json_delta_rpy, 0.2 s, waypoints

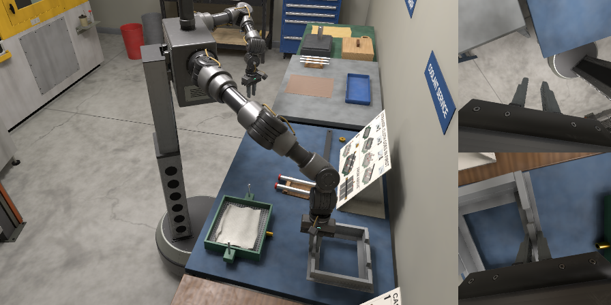R 314 -811 929, -10 -18 -98, -88 47 0, 12. L 404 215 981, 0 1 -100, -89 -45 0, 26. Base. Camera -137 -1473 1954, 18 76 -62, 97 -25 -3

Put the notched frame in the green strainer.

{"right": {"position": {"x": -1.5, "y": 0.0, "z": 2.6}, "rotation": {"roll": -0.2, "pitch": -1.0, "yaw": -0.1}, "grip": 0.00}, "left": {"position": {"x": -2.3, "y": 0.7, "z": 0.9}, "rotation": {"roll": -0.1, "pitch": -0.1, "yaw": 0.0}}, "base": {"forward": 0.5, "left": 0.0, "turn_left": 0.0}}
